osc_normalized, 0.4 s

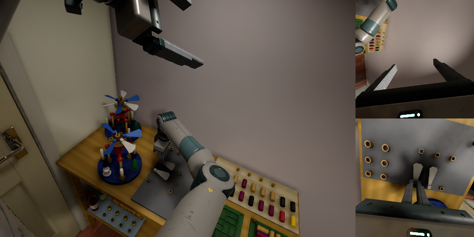R 647 85 851, 0 0 -100, -97 -25 0, 12. L 518 -38 1504, 87 -20 -44, 46 64 61, 128. Base. Camera 163 -259 1610, 66 40 -63, 60 -79 12

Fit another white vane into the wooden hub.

[-0.003, 0.007, 0.261, -0.008, 0.002, 0.182, 1.00, 0.000, 0.000, 0.000, 0.000, 0.000, 0.000, -1.00, 0.000, 0.000, 0.000]
